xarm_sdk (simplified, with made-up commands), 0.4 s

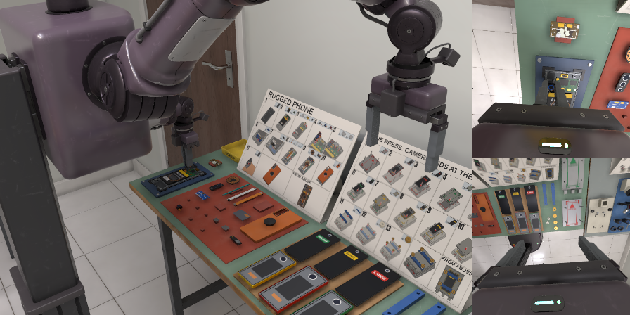R 426 -445 453, 0 0 -100, 0 -100 0, 110. L 478 455 41, 0 0 -100, 0 -100 0, 13. Base. Camera -194 -896 838, 48 74 -47, 82 -57 -6
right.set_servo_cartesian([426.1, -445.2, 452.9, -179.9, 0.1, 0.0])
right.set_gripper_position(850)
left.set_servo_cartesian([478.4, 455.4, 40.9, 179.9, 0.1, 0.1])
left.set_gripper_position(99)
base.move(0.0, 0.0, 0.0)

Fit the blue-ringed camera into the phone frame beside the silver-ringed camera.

right.set_servo_cartesian([425.8, -445.7, 452.8, -179.9, 0.1, 0.0])
left.set_servo_cartesian([478.8, 457.4, 40.9, 180.1, 0.0, 0.1])
left.set_gripper_position(52)
base.move(0.0, 0.2, 0.0)
